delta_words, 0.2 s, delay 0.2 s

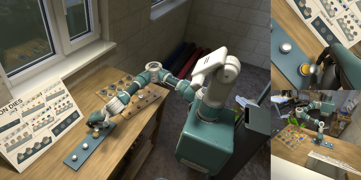R -163 828 622, 0 100 -1, -98 1 22, 16, tips 17 25 107, 17 66 108, 7 45 63, -10 43 56, -22 42 50. Base. Camera 889, 4 65 76, 100 -6 0

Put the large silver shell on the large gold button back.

R left 7 down 1 near 11 tipaway 0 close 15t500506497i501493497m500500500r500500500l500500500 B500500500
